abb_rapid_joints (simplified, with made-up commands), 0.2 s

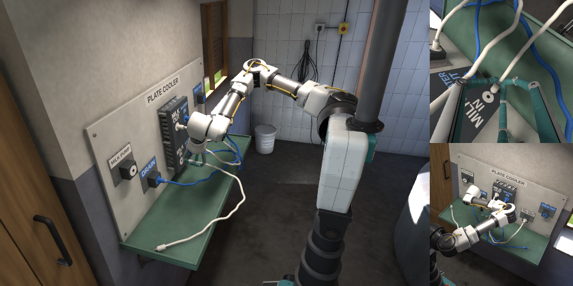R joints 104 30 -113 120 72 -92 -10, 572 -142 117, 30 -37 -88, -12 90 -42, 3, tips 0 -12 198, 3 5 199, -1 6 194. Torso joints 373. Base. Camera 99 709 782, 35 -79 -50, -92 -38 -4
MoveAbsJ [103.8,30.1,-113.1,119.9,72.2,-92.3,-10.4], v10, fine, tool0;
g_MoveTo 3.3;
Set_thumb [0.0,-11.9,197.8];
Set_index [2.9,5.3,198.5];
Set_middle [-1.1,6.0,193.7];
Set_torso [373.0];
Set_base [0.0,0.0,0.0];

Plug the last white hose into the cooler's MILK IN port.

MoveAbsJ [103.7,29.2,-112.3,117.3,74.3,-92.4,-11.6], v60, fine, tool0;
g_MoveTo 68.1;
Set_thumb [0.0,28.8,176.9];
Set_index [-45.0,-25.7,161.6];
Set_middle [35.2,-20.7,168.3];
Set_base [-0.1,-0.1,0.0];
